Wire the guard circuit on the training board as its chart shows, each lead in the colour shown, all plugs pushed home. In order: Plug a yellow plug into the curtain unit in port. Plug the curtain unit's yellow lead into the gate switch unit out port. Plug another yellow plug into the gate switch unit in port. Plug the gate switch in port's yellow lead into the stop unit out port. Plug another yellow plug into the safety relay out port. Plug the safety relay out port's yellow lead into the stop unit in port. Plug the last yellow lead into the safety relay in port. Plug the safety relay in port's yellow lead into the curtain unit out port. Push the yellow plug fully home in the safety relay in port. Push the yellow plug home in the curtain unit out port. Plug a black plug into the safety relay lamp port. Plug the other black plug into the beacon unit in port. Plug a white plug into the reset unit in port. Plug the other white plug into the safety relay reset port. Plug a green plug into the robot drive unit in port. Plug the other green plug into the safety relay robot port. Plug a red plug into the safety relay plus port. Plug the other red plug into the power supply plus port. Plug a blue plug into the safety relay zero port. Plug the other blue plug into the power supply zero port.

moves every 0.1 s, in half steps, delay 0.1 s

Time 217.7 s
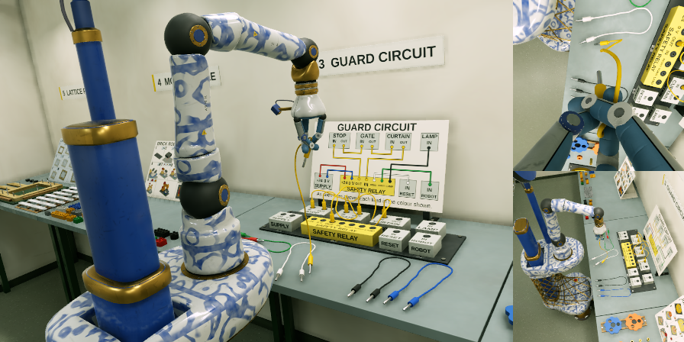C514 R530554525500600500582501557030t500518633i494477633m526500629e467477476

R534552574506500492500
R534554574506500492500t500503498
R532558573508500492500i478507488
R531562571508500492500e521520569
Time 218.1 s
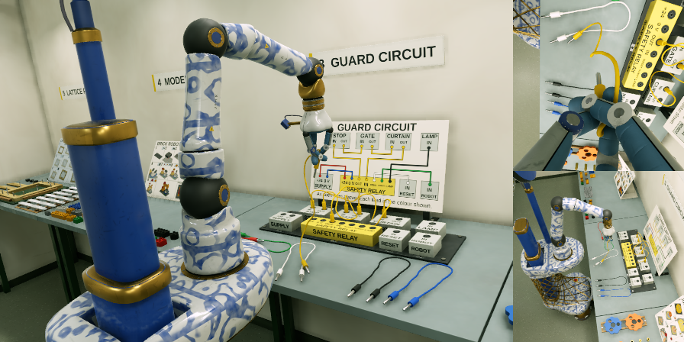C514 R537566541504600503582495556029t500518635i495477634m526500630e474479491

R531564569508500492500
R531564569508500490500
R531564567506498492500
R529566565506498494500t500505496
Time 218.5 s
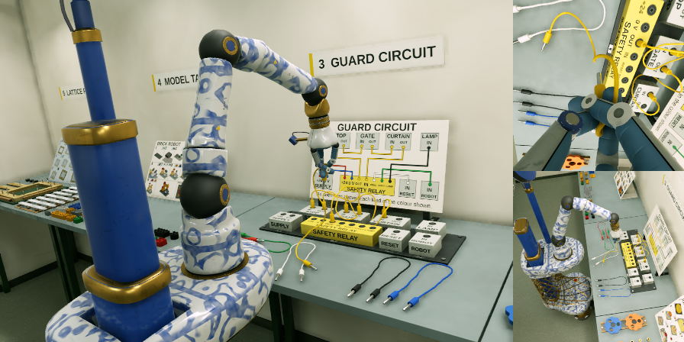C514 R545582558510599507582488556029t500517636i494477634m526499630e481487511

R529566565506500494500
R527566561506500494500
R525566557
R522564549
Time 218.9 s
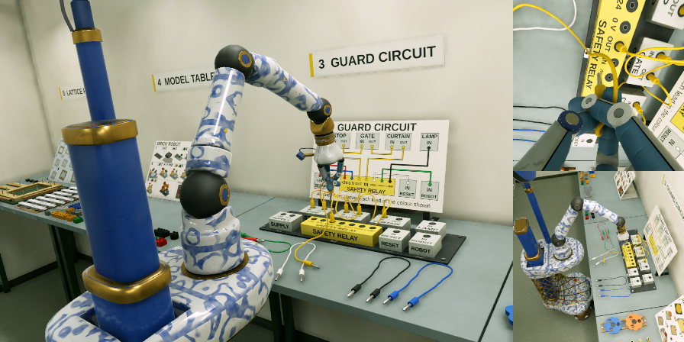C514 R551597572513599509581484556029t500517636i494477634m526499630e488497523

R518560541
R514556533
R511544521502500498500
R506522510
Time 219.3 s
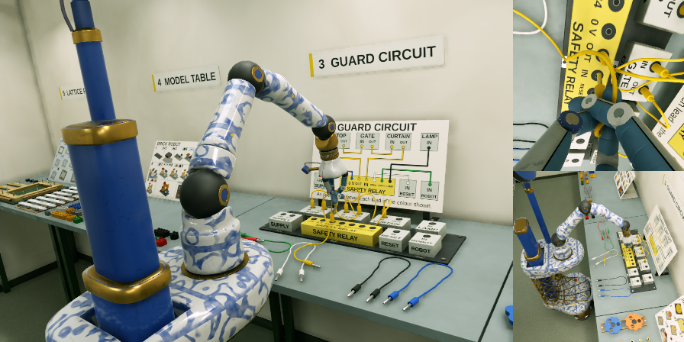C514 R554608579513599509581484556029t500517636i494477634m526499630e492504530

hold
hold
hold
hold
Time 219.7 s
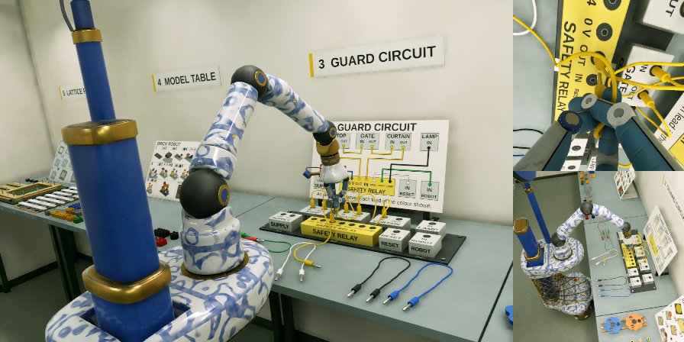C514 R555611581514598510581483556029t500517636i494477634m526499630e493506531

hold
hold
hold
R502502498490500494500
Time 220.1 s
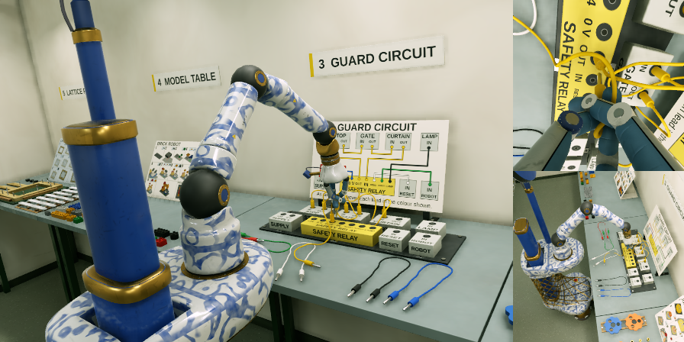C514 R555611581514598510581483556029t500517636i494477634m526499630e493506531

R506504498481500487500
R506506500479500485500
R506506496481500485500
R504508498485500489500
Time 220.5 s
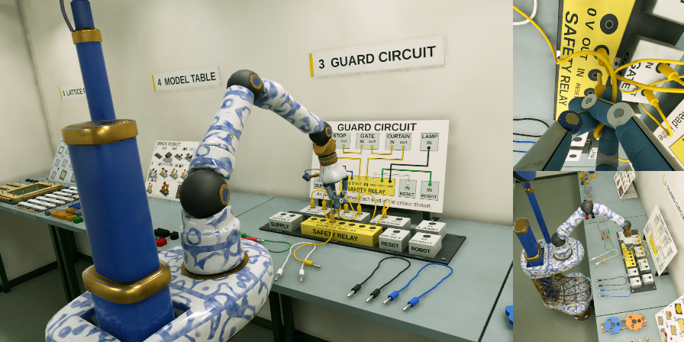C514 R556612580521598500580483558029t500517636i494477634m526499630e489509536

R500508500492500492500
R500506500
hold
hold
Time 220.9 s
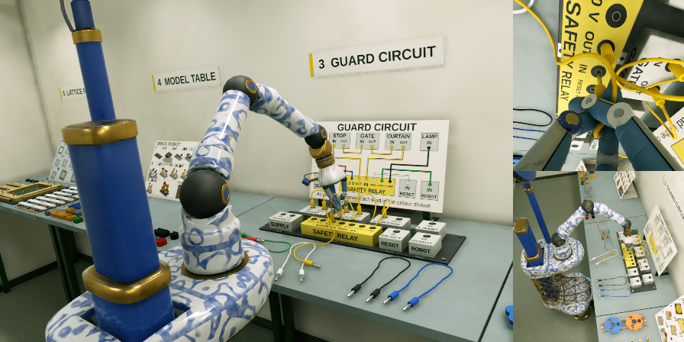C514 R556614579527596493579482559029t500517636i494477634m526499630e486512540

R500504500
R500510500
R500512500
R500512500
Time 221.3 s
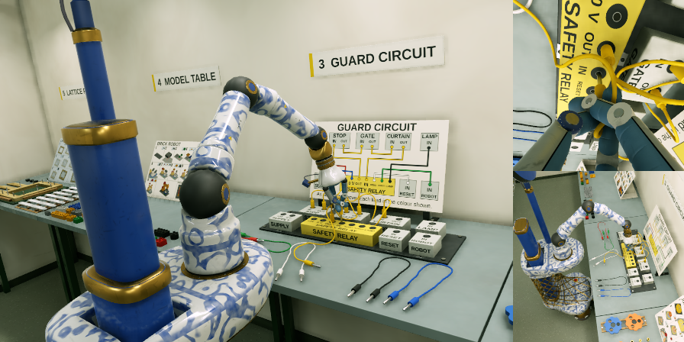C514 R557615579527596493579482559029t500517636i494477634m526499630e486513540

R498512500
R498512500
R500512500
R500514500
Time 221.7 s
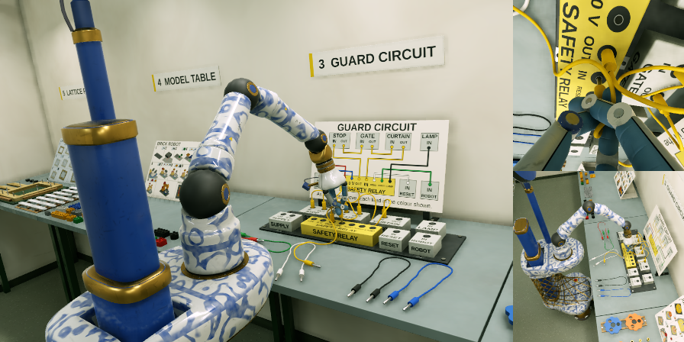C514 R556618579527596493579482559029t500517635i494477634m526499630e487514541

R500516500
R500516500
R498512500
hold
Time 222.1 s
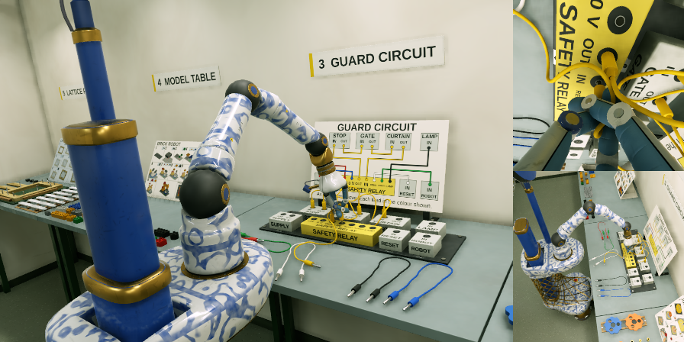C514 R557620579527596493579482559029t500517635i494477634m526499630e487515542

hold
R498514500
R498520500498500500500
R498526500
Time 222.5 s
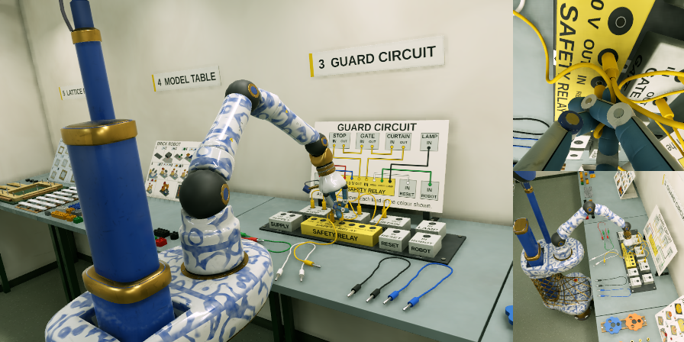C514 R557620579527596493579482559030t500518635i494477633m527499629e487515542

R500528500
R498526500
hold
hold
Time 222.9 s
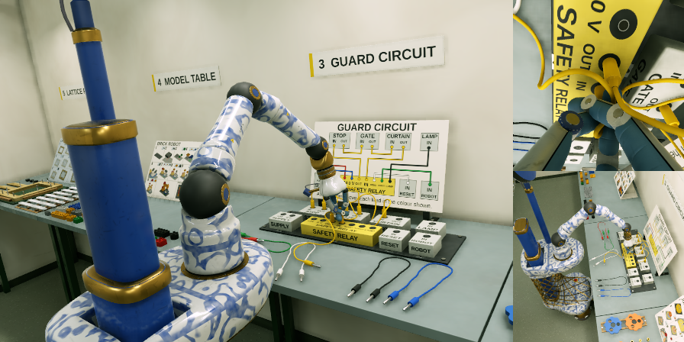C514 R557623579527596493579482559030t500518634i494477633m527500629e488516542

hold
hold
hold
hold
R498504502
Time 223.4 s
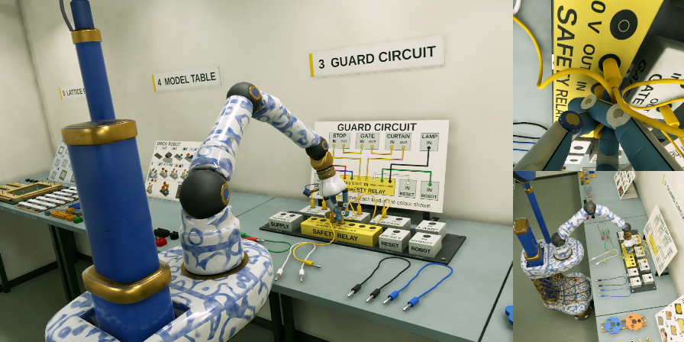C514 R557623579527596493579482559030t500518634i494477633m527500629e488516542

R498500502
hold
R498500502
hold
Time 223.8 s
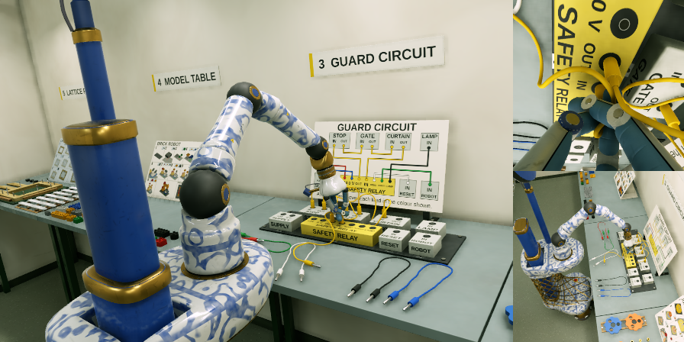C514 R557623579527596493579483559030t500518635i494477634m527500629e488516542

hold
Rt500488509i501514504m489504510
Rt500489504m488495504
Rt500489504i501514503
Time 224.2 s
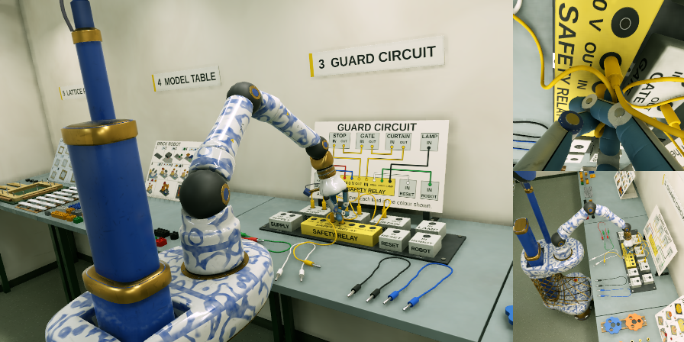C514 R557623579527596492579483559029t500517636i495478634m527502630e488516542

Rt500489504i501514503m488495504
Rt500489504i501514503m488495503
Rt500489504i502514503m487495505
hold
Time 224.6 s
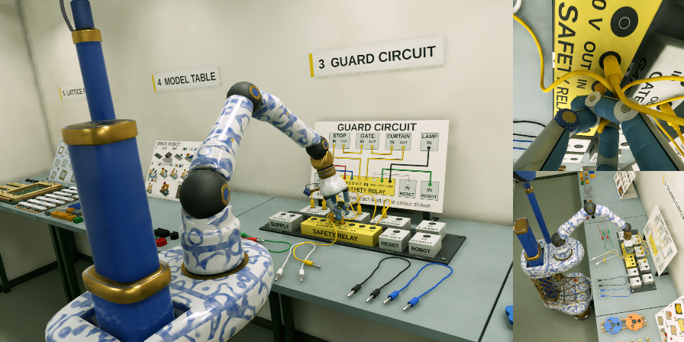C514 R557622579527596493579483559025t500516631i498479632m524501628e488516542

Rt500498501i503514505m489498510
Rt500500499i503514506m485497510
Ri502513506m486496507
Rt500498499i501513505m488495503
Rm488495503
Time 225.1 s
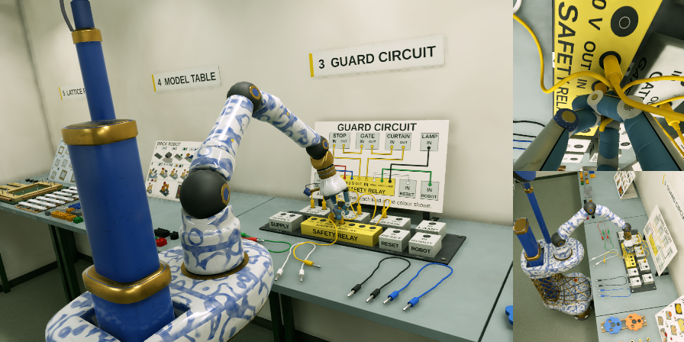C514 R557623579527596493579483559024t500516630i499479631m523501627e488516542

Rm487495504
Rt500498499m487496505
Ri501513506
hold
Rt500501497i504514509m486497507
Rt500490504i508516511m482499513
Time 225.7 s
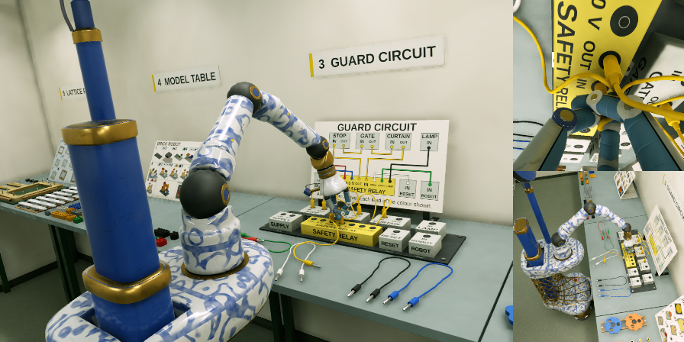C514 R557623579527596493579483559024t500515631i500479631m523502626e488516542

Ri506516509m483498511
Rt500489504
Rt500489503i506515508m484498510
Rm484498510
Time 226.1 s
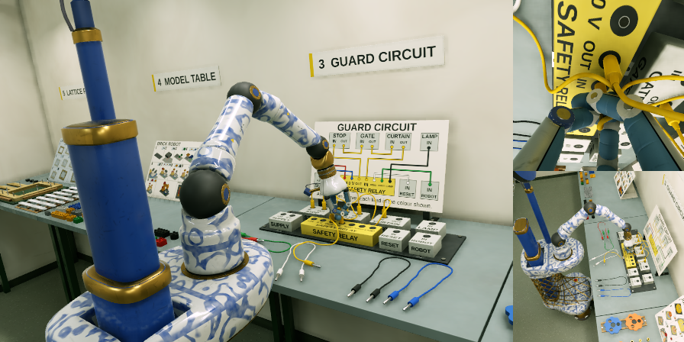C514 R557622579527596493579483559022t500512632i502478632m523501626e488516542

Rt500489503i506515508
Rt500490503
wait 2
R494500502
R494496502
R494492502
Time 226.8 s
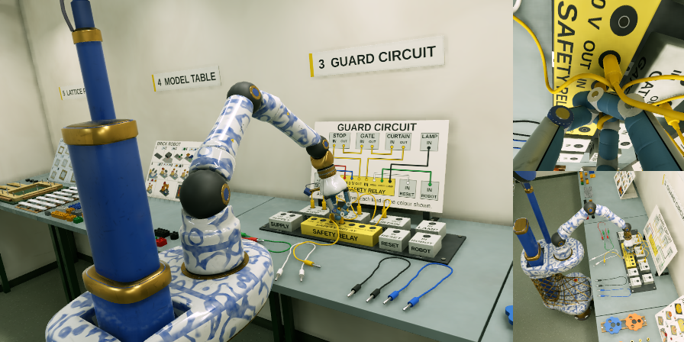C514 R557622579527596492579483559021t500511631i503478633m522501627e488516542

R494488502t500490503
Rt500490503
Rt500490503i505515508
R496496504
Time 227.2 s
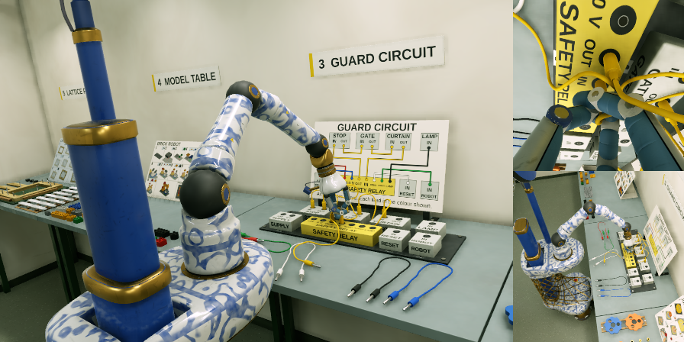C514 R557621579527596492579483559021t500510631i503478633m522501627e487515542

Rt500490503
Rt500490503
R496498502t500490503m484497509
Rt500490503
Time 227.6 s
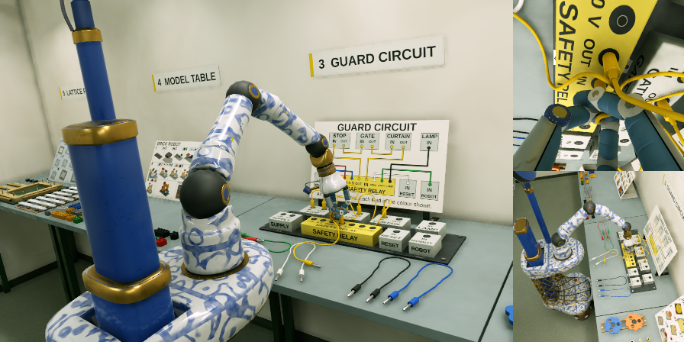C514 R557621579527596492579483559020t500509631i504478634m522502628e487515542

Rt500479515i509526514m466507520
R496500502t500470517i516533516m454512522
Rt500464513i519538511m451512518
Rt500460507i525542507m446514510
Rt500478501i528540502m480507500
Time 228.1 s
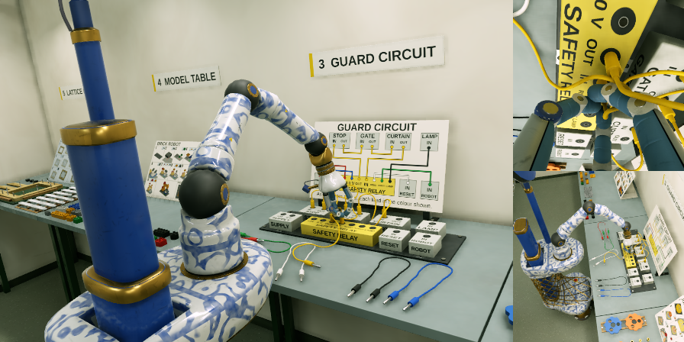C514 R556620579526596492579483559017t500485646i514492643m486511647e487515542

Rt500472502i496518504m517491495
Rt500478503i470486489m540480486
Rt500497501i458473477m545476476
Rt500514498i466477476m533482478
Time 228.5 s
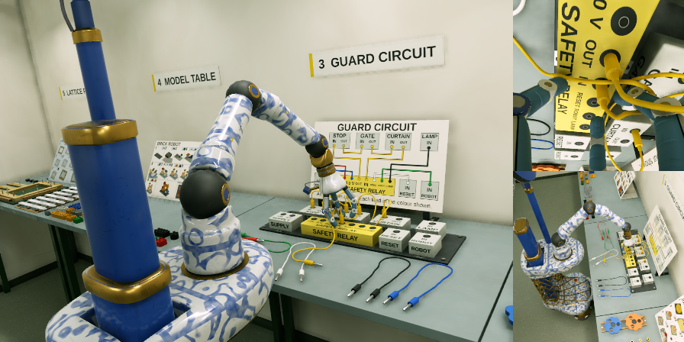C514 R556621580527596493579482559035t500446650i510509644m492504641e487515542

Rt500519495i472480479m521489486
Rt500491499i511502510m491513512
Rt500509499i536517511m461526519
Ri542519509m456534518
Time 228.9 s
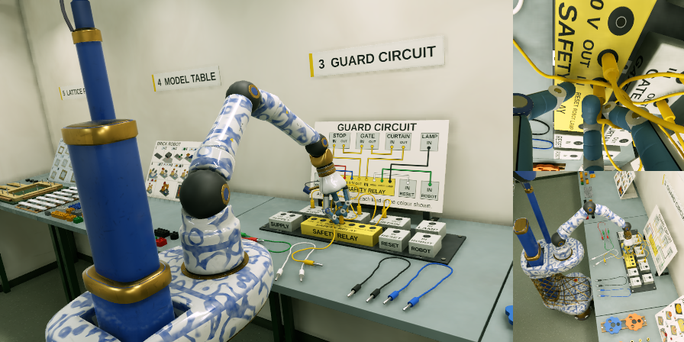C514 R557621579527596493579482559026t500460647i493501638m508487630e487515542

Ri546517503m456533511
Rt500506498i535512499m488512501
Rt500502499i523510498m503499499
R500494504t500499500i514508499m509495500
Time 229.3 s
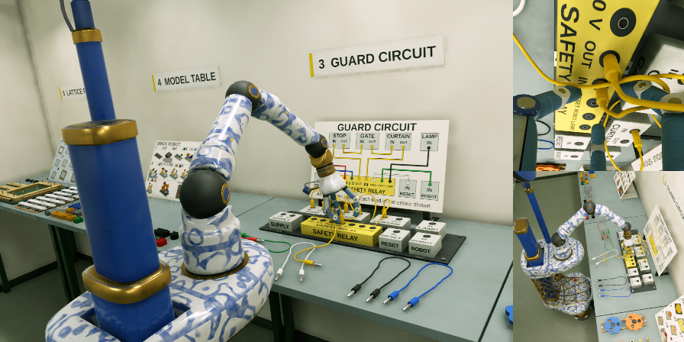C514 R556621579527596492579483559057t500470647i535517646m464520647e487515542

R500486506i507506500m507496500
R498478506i503505501
R498474506502500502500i500504501
R500472506508498506500i498503501
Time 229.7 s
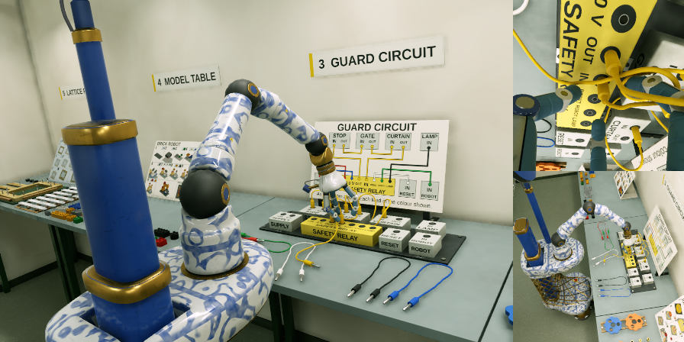C514 R556618579527596492579483559054t500470646i539519646m473515647e487513540

R502470502515496511500i497502501
R502468500519496515500i496502501
R502468502523496517500i496501501
R502474502519496513500i496501501
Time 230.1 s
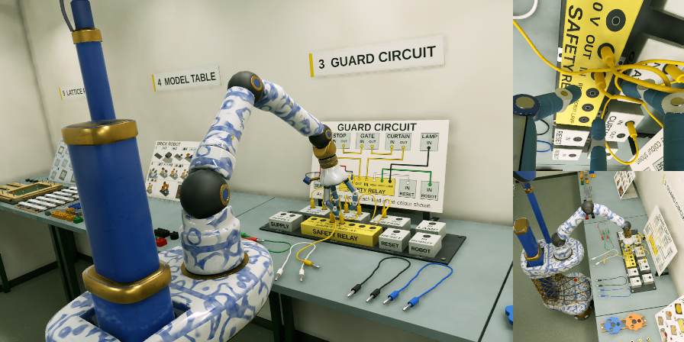C514 R556613579520598501579483559050t500470646i533518647m474515647e491508535

R502484500510498508500i497501501
Ri497501500
Ri497501500
Ri497501499
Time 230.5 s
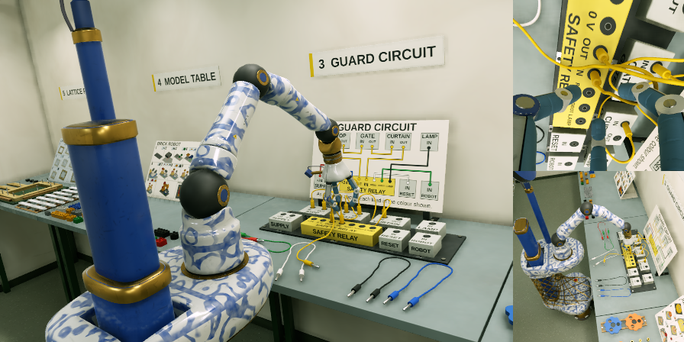C514 R556610579514599510579483559047t500470646i529517648m474515647e495505530

hold
Ri498501499
Ri499500499
hold
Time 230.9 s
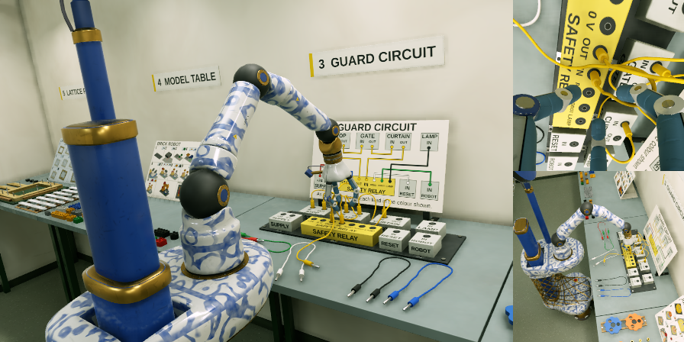C514 R556610579513599510579483559045t500470646i526516647m474515647e495505530

hold
hold
hold
hold
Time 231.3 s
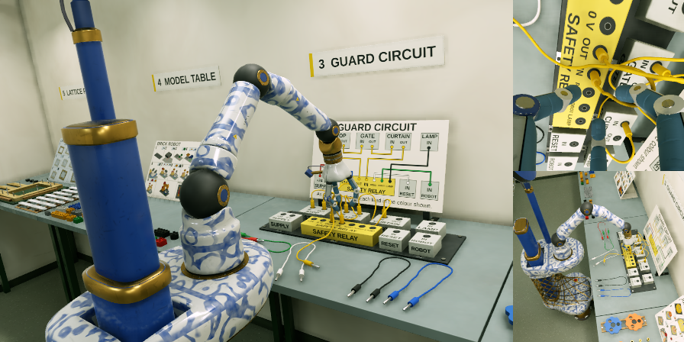C514 R556610579513599510579483559044t500470646i526515647m474515647e495505530

hold
hold
hold
hold
hold
hold
hold
hold
hold
Ri500501500
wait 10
Ri500501499
hold
hold
hold
hold
hold
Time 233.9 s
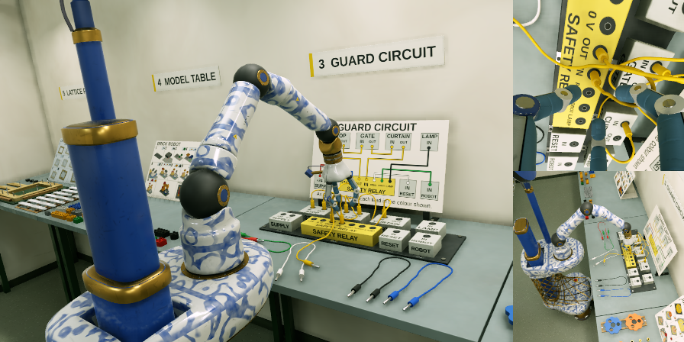C514 R556610579513599510579483559045t500470646i527515647m474515647e495505530

Ri501501500
hold
hold
Ri500501501
hold
hold
R500498500i499501500
hold
hold
Ri499501499
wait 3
Ri500502500
hold
hold
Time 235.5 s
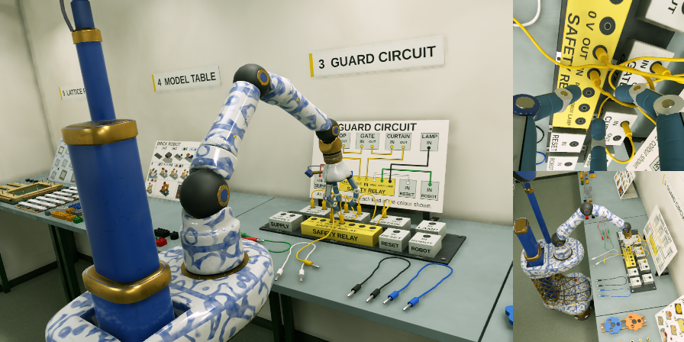C514 R556610579513599510579483559045t500470646i526515647m474515647e495505530

hold
hold
hold
hold
hold
hold
Ri501501500
hold
hold
hold
hold
hold
hold
hold
hold
Ri500502499
hold
hold
hold
hold
Ri499501500
hold
Ri499501501
hold
hold
hold
hold
hold
hold
Ri500501499
hold
hold
hold
hold
hold
hold
hold
hold
Ri501501500
hold
hold
hold
Ri500501500
hold
hold
hold
hold
hold
Ri499501500
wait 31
Ri500502499
hold
hold
hold
Ri500501500
hold
hold
hold
hold
Ri499501501
hold
hold
hold
hold
Ri500501499
hold
hold
hold
hold
hold
hold
hold
hold
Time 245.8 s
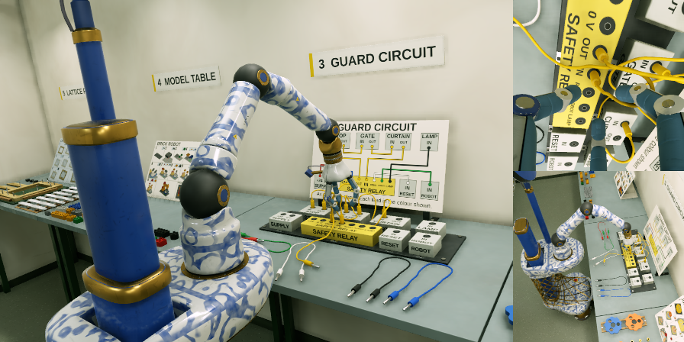C514 R556610579513599510579483559045t500470646i526515647m474515647e495505530

hold
Ri501500500
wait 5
Ri500502500
hold
hold
hold
hold
Ri499501500
hold
Ri499501499
hold
hold
hold
hold
Ri500502500
hold
hold
Ri501501500
hold
hold
hold
hold
Ri500502501
hold
hold
hold
hold
Ri499500499
hold
R500484500500498500500t500505500i494497499m505497500
R498458498498494502500i495497500
